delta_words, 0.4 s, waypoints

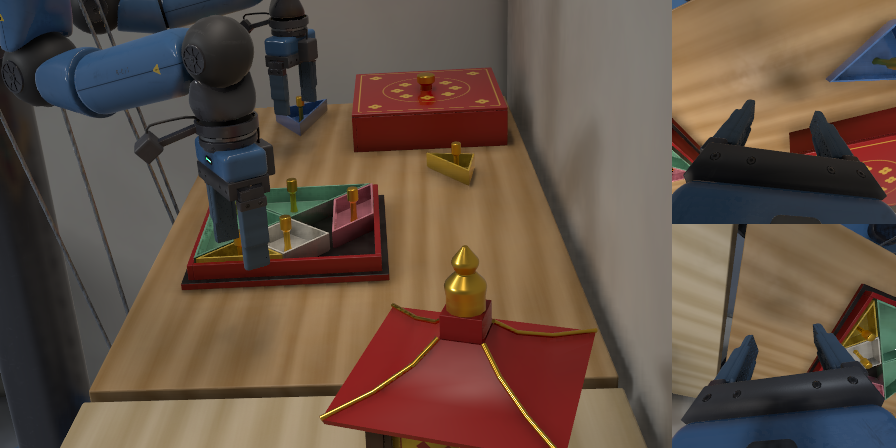R -139 450 979, 0 100 0, -47 0 88, 78. L -104 478 1636, 0 100 -1, 51 0 86, 78. Base. Camera 573, -3 40 91, 100 7 0

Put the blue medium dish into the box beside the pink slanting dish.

R right 0 tipaway 0 L down 7 away 142 tipaway 1 cw 28 B500500500
